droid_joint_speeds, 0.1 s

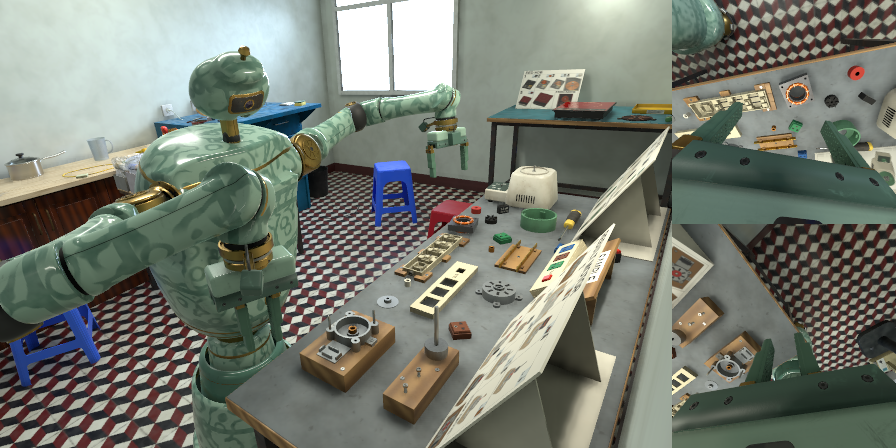R joints 114 67 -82 119 -125 131 37, 432 -309 209, 1 -1 -100, -51 -86 1, 30. L joints 39 100 -18 91 141 -112 3, 411 575 201, 11 -8 -99, 53 85 -1, 110. Torso joints 231. Base. Camera 807 -653 581, -51 76 -39, 85 53 -8

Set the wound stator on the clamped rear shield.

[0.04, 0.00, 0.01, 0.00, 0.00, 0.04, -0.02, 0.73, 0.88, -0.48, -1.00, -0.29, -0.46, -0.01, -1.34, 0.00, -0.012, 0.000, 0.000, 0.00]
